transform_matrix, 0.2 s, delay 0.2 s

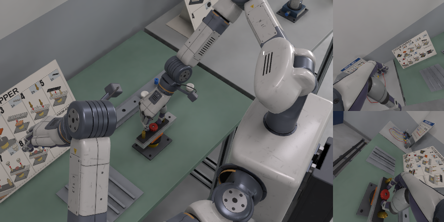R 459 -137 110, 0 0 -100, 38 92 0, 21, tips 15 21 124, 15 72 126, 6 43 74, -10 41 66, -22 39 59. L 432 341 548, 0 0 -100, -100 0 0, 96, tips 15 12 123, 21 -106 124, 4 -106 125, -13 -107 122, -28 -104 102. Base. Camera -26 794 1435, 27 -58 -76, -87 -49 6
right matrix: -0.924 0.383 -0.002 0.459 0.383 0.924 -0.004 -0.137 0.000 -0.005 -1.000 0.110; gripper: 0.021; thumb: 0.015 0.021 0.124; index: 0.015 0.072 0.126; middle: 0.006 0.043 0.074; ring: -0.010 0.041 0.066; little: -0.022 0.039 0.059
left matrix: 0.000 -1.000 0.000 0.432 -1.000 0.000 0.000 0.341 0.000 0.000 -1.000 0.548; gripper: 0.096; thumb: 0.015 0.012 0.123; index: 0.021 -0.106 0.124; middle: 0.004 -0.106 0.125; ring: -0.013 -0.107 0.122; little: -0.028 -0.104 0.102
base: 0.000 0.000 0.000

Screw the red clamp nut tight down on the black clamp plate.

right matrix: -0.980 0.199 -0.001 0.458 0.199 0.980 -0.006 -0.136 0.000 -0.006 -1.000 0.110; middle: 0.006 0.044 0.074; little: -0.021 0.039 0.059
